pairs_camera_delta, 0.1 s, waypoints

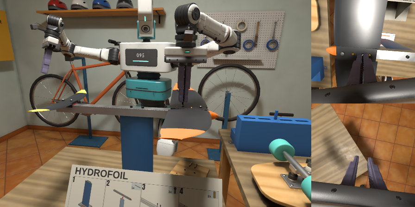R -569 -167 969, -20 98 -1, -65 -13 75, 24. L 93 -19 644, -1 96 27, -100 1 -7, 4. Base. Camera 588, 1 -96 -27

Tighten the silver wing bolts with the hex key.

R: position x=+0 y=+0 z=-1 rotation rx=+0.2 ry=-0.2 rz=-0.8 | L: position x=-1 y=+6 z=+0 rotation rx=+0.3 ry=+0.0 rz=+0.2 grip=-4 | base forward=+0 left=+0 turn_left=+0.0
